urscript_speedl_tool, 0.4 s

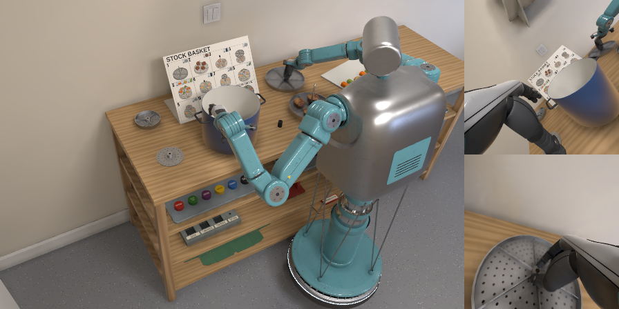R 312 1268 1840, -26 97 0, 1 0 100, 5, tips 15 32 124, 16 61 125, 6 43 71. L -15 1036 1190, -11 94 32, 32 34 -88, 96, tips 15 12 123, 21 -106 124, 4 -106 125. Base. Camera 2128, 2 70 71, 100 -3 0

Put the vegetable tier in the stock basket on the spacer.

speedl(in_tool([0.021, -0.035, -0.128, 0.01, 0.00, -0.02]), a=5) # right
rq_move(255) # right
set_thumb([0.000, 0.000, 0.000]) # right
set_index([0.000, 0.000, 0.000]) # right
set_middle([0.000, 0.000, -0.007]) # right
speedl(in_tool([0.000, 0.000, 0.000, 0.00, 0.00, 0.00]), a=5) # left
rq_move(0) # left
set_thumb([0.000, 0.000, 0.000]) # left
set_index([0.000, 0.000, 0.000]) # left
set_middle([0.000, 0.000, 0.000]) # left
set_base([0.000, 0.000, 0.000])
